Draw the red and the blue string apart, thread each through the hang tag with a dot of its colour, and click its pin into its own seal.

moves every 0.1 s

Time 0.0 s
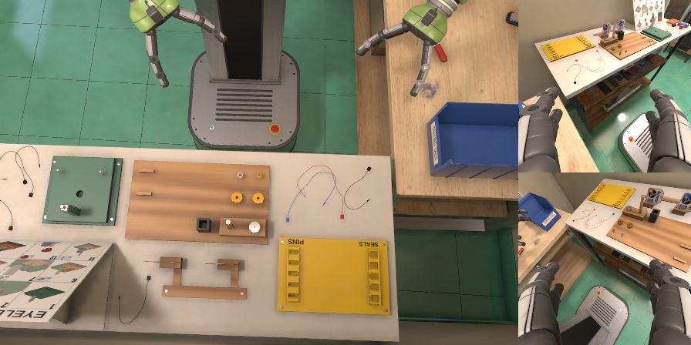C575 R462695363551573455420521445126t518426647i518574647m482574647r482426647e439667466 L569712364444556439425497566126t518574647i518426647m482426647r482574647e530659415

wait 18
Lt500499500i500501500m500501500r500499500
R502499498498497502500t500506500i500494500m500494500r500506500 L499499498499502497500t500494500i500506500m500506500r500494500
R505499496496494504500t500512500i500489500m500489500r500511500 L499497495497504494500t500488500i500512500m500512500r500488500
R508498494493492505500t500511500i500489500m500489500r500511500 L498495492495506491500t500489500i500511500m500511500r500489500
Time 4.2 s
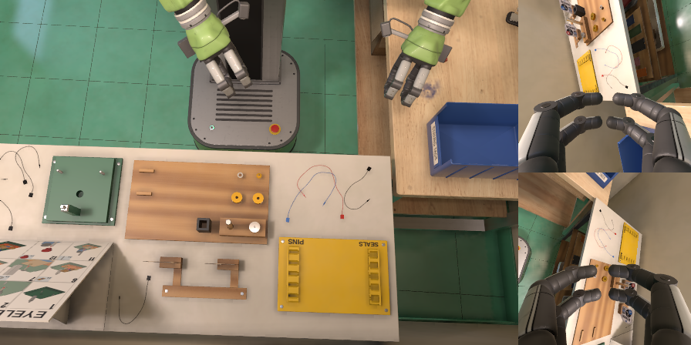C575 R488689342547573450519436425013t518484631i518513631m482513631r482487631e425682432 L566700339469568434529573562009t518517629i518492629m482492629r482508629e522669421

R512497492491487509500t500503498i500494497m500494497r500506497 L498493489497510485500t500495502i500497502m500497502r500503502
R512496492490487509500t500502500i500500499m500500499r500500499 L498493489496510485500t500498501i500500501m500501500r500499500
R511497492490487509500t500503499i500497499m500497499r500503499 L498494490496511485500t500498500i500497501m500497501r500503501
R511497492491487509500t500501500i500503501m500503501r500497501 L499493490497511485500t500499500m500498501r500502501
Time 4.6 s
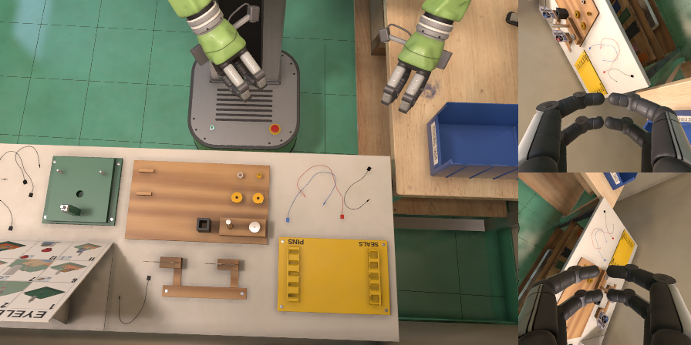C575 R494688338547572449542431441008t518487630i518510629m482510629r482490629e429683425 L565697334474571434554567551004t518512630i518492629m482492629r482508629e523671422

R512497492491487509500t500501500i500502501m500502501r500498501 L499493490497510485500
R512496492491487510500t500500501e506501493 L498494489496510485500e505509499
R512497492491487510500 L498494489496510486500e506511498
R512496492491487510500e507501491 L498493489497511486500e506508497
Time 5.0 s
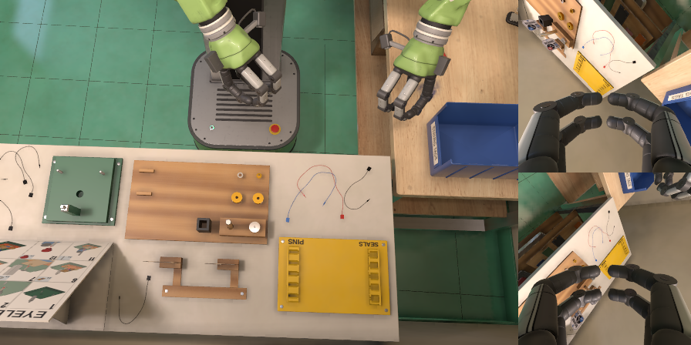C575 R498687335546573449560432458009t518487630i518512630m482512630r482488630e432683419 L565695329479572434573556539006t518511630i518489630m482489631r482511631e525674421

R512496492491487509500 L498493490497511485500
R512496492491487509500 L498493490496510485500
R511497492491487510500 L497494490496510485500
R511497492491487510500 L498493490497511485500
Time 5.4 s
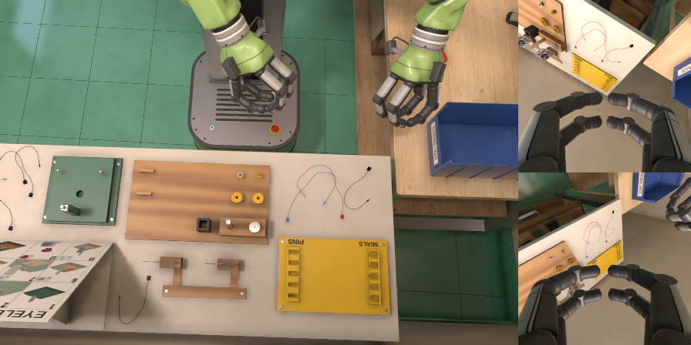C575 R504686330545573448578440483009t518487631i518512630m482512630r482488630e437682414 L564692324486573433590538522006t518511630i518489630m482489631r482511631e527676420

R511496492491487509500 L498494490497511485500
R511497493491488509500 L498494490496510485500
R510497494492489508500 L497493490497510485500
R507498496494492506500 L497493490499511485500
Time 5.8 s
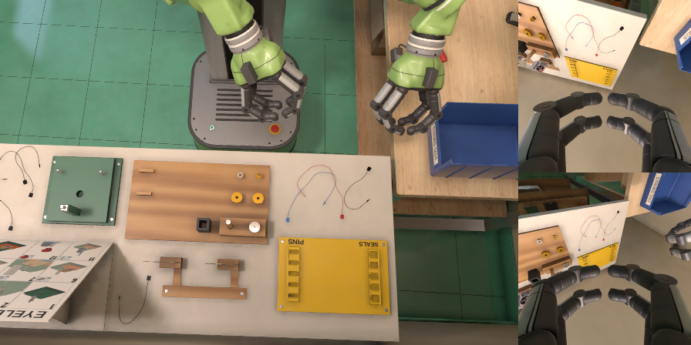C575 R509685326544572447587451505009t518487631i518512630m482512630r482488630e441682409 L563690319491572431598517505006t518511630i518489630m482489631r482511631e529677419

R504498498496495503500 L498493490500511485500
R502498499498498501500 L498494490501511486500
L498493489501511486500
L498493490501511485500
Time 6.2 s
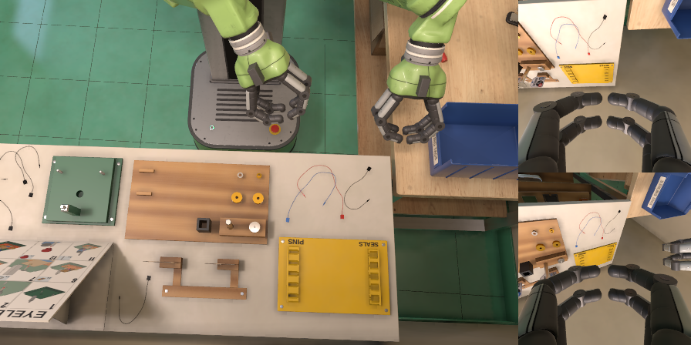C575 R510684325544572447588454511009t518487631i518512630m482512630r482488630e442682408 L563687314495574433599498490006t518511630i518489630m482489631r482511631e532678414

R499500502500500500500 L497493490501511485500
L497493490501511485500
R499499501 L498493490501511485500
L498493490501511485500
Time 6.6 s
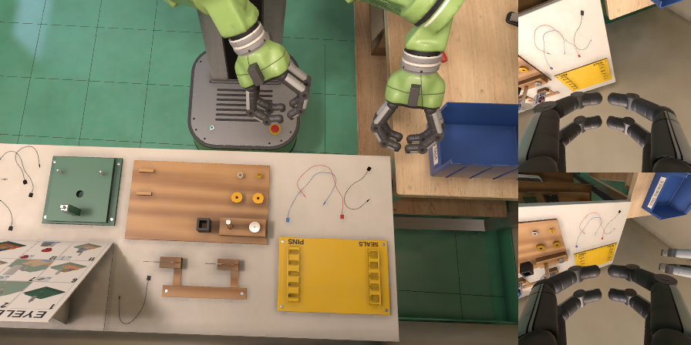C575 R510684325544572447588454511009t518487631i518512630m482512630r482488630e442682408 L562684309501575434592473471006t518511630i518489630m482489631r482511631e534678410

R499499501 L498493490501511485500
L497493490501511485500
L497493490501511485500
L498494491501511485500
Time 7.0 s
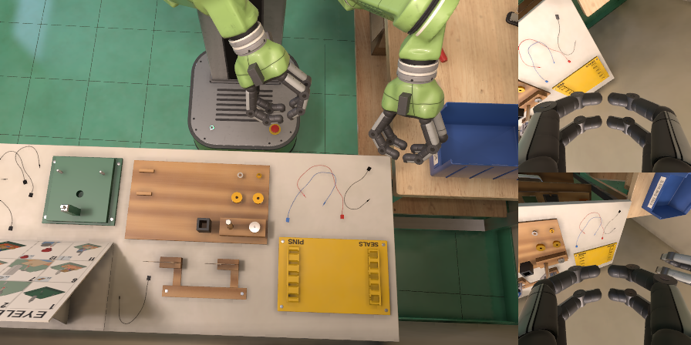C575 R510684325544572447588454511009t518487631i518512630m482512630r482488630e442682408 L561682304507575434577454456006t518511630i518489630m482489631r482511631e535678405

Re502507498 L498493490501511485500
L498493490501511485500
L497494490501511486500
L497494491501510487500
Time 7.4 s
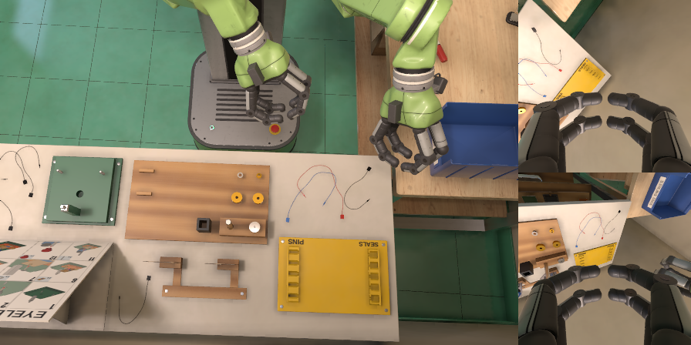C575 R510684325544572447588454511009t518487631i518512630m482512630r482488630e442682408 L561679299513574434557440444006t518511630i518489630m482489631r482511631e536678401

L498494492501509488500
L499495495500507490500
L498497497500504494500
L499498499500502497500
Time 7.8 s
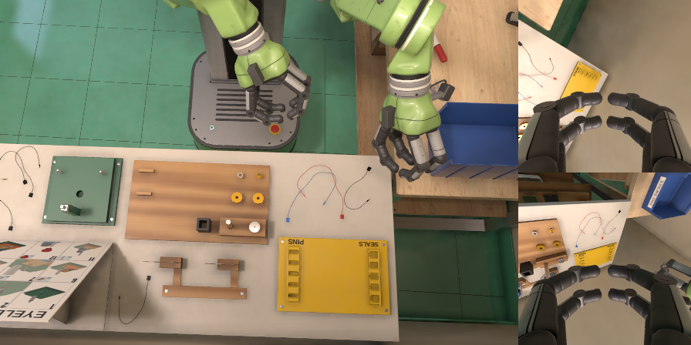C575 R510684325544572447588454511009t518487631i518512630m482512630r482488630e442682408 L561678296516572433542433439006t518511630i518489630m482489631r482511631e536678399

hold
hold
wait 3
R498499502 L498498502
hold
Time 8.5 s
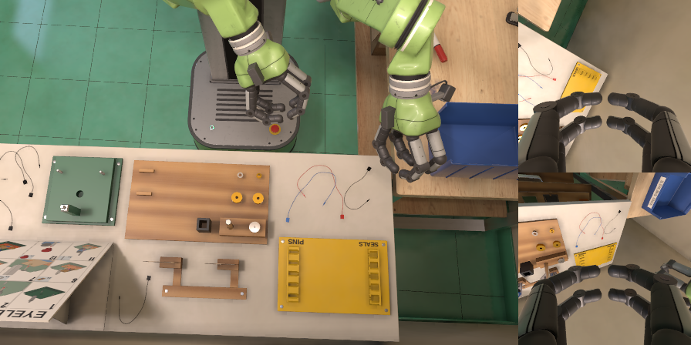C575 R510684326544572447588454511009t518487631i518512630m482512630r482488630e442682408 L560677296516572433541433438006t518511630i518489630m482489631r482511631e536678399

L499499502
hold
hold
hold
R500503501e501507498 L499503501
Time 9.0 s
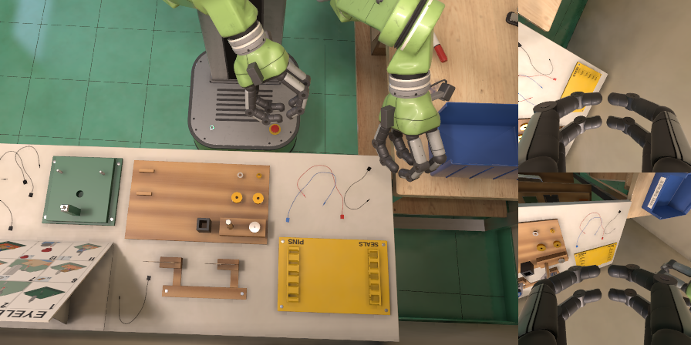C575 R510684326544572447588454511009t518487631i518512630m482512630r482488630e442682408 L560678296516572432541433438006t518511630i518489630m482489631r482511631e536678399

R499510501e501513498 L499510501
R499517501e501519499 L499517501e499515502
R499522501e500524500 L499521501e500520502
R500527502e499526501 L499526501e500525502
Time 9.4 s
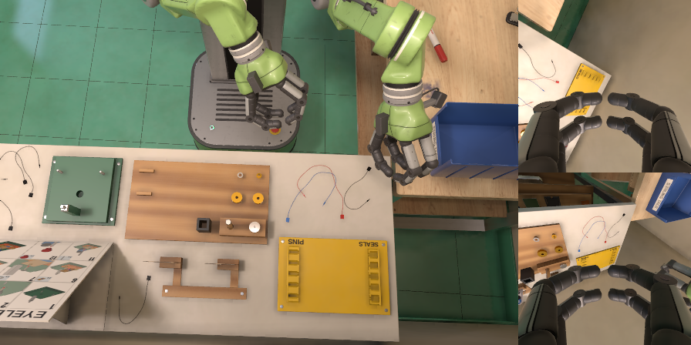C575 R510691326544572447588454511009t518487631i518512630m482512630r482488630e442690408 L560685296516572433541433438006t518511630i518489630m482489631r482511631e535684399

R500528501e498525502 L499529501e499526502
R499526501e499523501 L499526502e500525502
R499523501e499523500 L499522502e500523500
R499521501e500522500 L500520501e500522499
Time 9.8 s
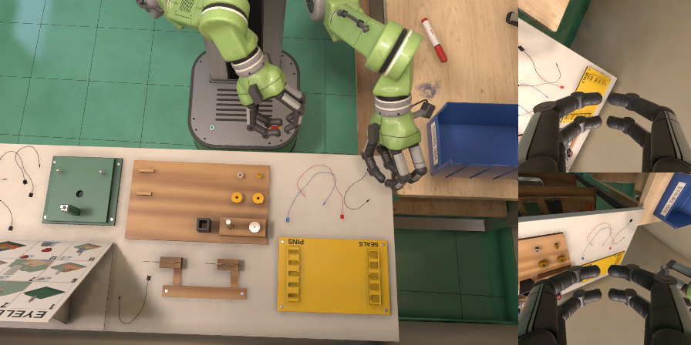C575 R510704326544572447588454511009t518487631i518512630m482512630r482488630e441701408 L560698296516572433541433438006t518511630i518489630m482489631r482511631e535695400

R499521501e500522500 L500521501e500522500
R499521501e500522500 L499521501e500522500
R500519501e501522499 L499519501e500521499
R499514501e503521497 L499514501e501520496
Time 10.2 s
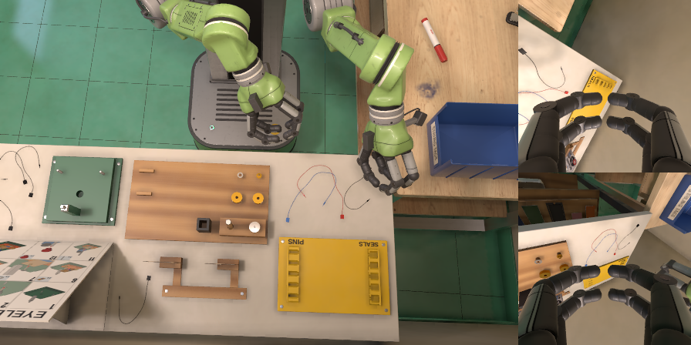C575 R510713326544572447588454511009t518487631i518512630m482512630r482488630e441710408 L560707296516572433541433438006t518511630i518489630m482489631r482511631e535705400

R499507501e502513497 L500507501e501512497
hold
hold
hold
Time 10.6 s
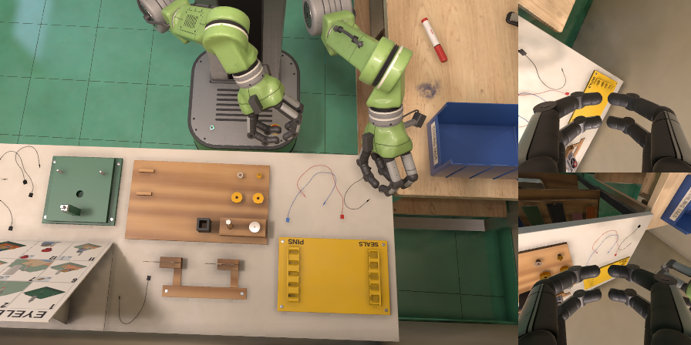C575 R510714326544572447588454511009t518487631i518512630m482512630r482488630e442713408 L560708296516572432541433438006t518511630i518489630m482489631r482511631e536708399

hold
L499500501
B504500500
B514499500
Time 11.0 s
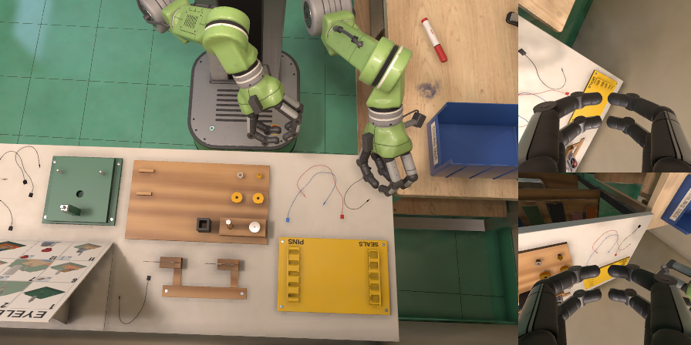C575 R510714325544572447588454511009t518487631i518512630m482512630r482488630e442713407 L560707296516572432541433438006t518511630i518489630m482489631r482511631e535708399

B526499499
B538498499
B546497498
B549497498
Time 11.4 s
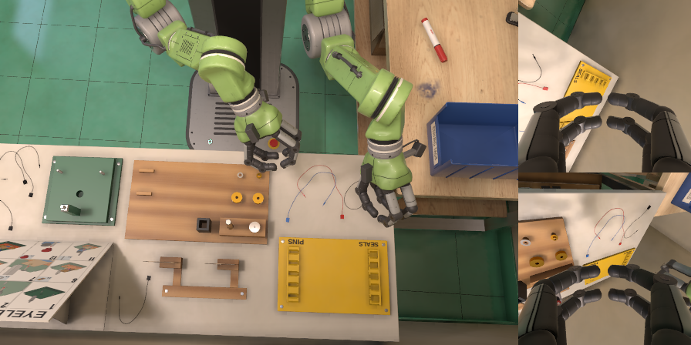C575 R508714308544572446588454510009t518487631i518512630m482512630r482488630e441713392 L558708278516572432541433438006t518511630i518489630m482489631r482511631e534708384

B548498498
B543498499
B535498499
B523499499
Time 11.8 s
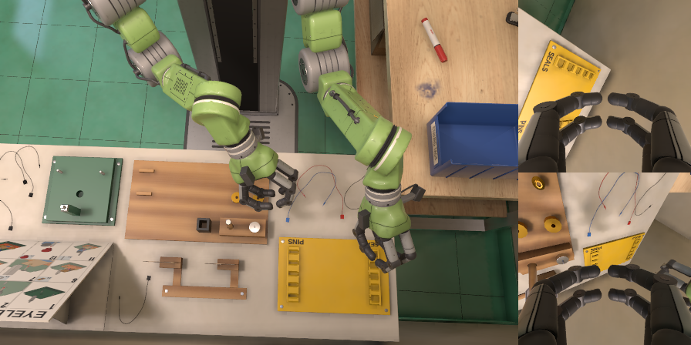C575 R506715289544572447588454510009t518487631i518512630m482512630r482488630e439713374 L556708259516572433540433438006t518511630i518489630m482489631r482511631e532708365

B510500500
hold
hold
hold
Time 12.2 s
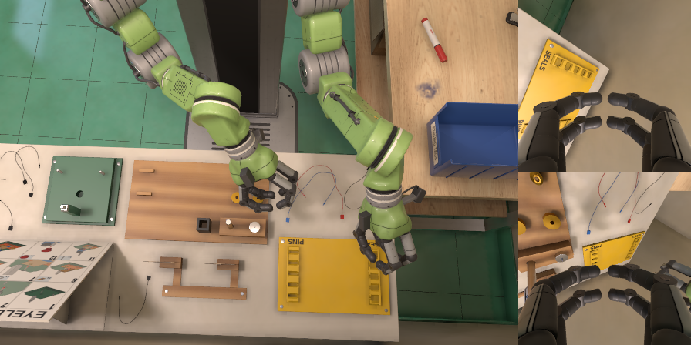C575 R506714290544572446588454510009t518487631i518512630m482512630r482488630e438713372 L556707260516572432540433438006t518511630i518489630m482489631r482511631e532708363

hold
hold
hold
hold
